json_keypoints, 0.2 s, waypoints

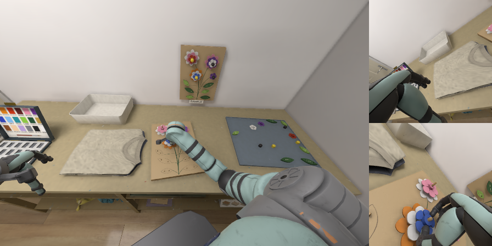R 513 -210 43, 0 0 -100, 96 -29 0, 13, tips 15 21 90, 15 55 91, 5 37 57. L 419 207 253, 0 0 -100, -100 0 0, 81, tips 13 10 103, 18 -89 104, 3 -90 105. Base. Head -30 40. Camera 114 -42 606, 60 -38 -70, -50 -87 5
{"right": {"points": [512.9, -210.5, 162.7, 497.3, -205.4, 42.7, 528.8, -215.0, 42.8], "thumb": [15.0, 20.7, 90.5], "index": [14.7, 55.3, 91.4], "middle": [5.4, 37.1, 56.5]}, "left": {"points": [419.7, 206.6, 372.7, 369.0, 206.5, 252.8, 469.6, 206.5, 252.5], "thumb": [12.8, 10.3, 103.3], "index": [17.8, -89.1, 104.3], "middle": [3.4, -89.5, 105.2]}, "base": [0.0, 0.0, 0.000], "head": [-0.522, 0.699]}

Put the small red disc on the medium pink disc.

{"right": {"points": [512.9, -210.6, 162.7, 496.7, -205.3, 42.6, 529.5, -215.3, 42.7], "thumb": [14.2, 20.1, 90.5], "index": [13.9, 57.2, 91.4], "middle": [5.4, 37.1, 56.6]}, "left": {"points": [419.6, 206.4, 372.8, 368.9, 206.4, 252.9, 469.5, 206.4, 252.6]}, "base": [0.1, 0.1, 0.000]}
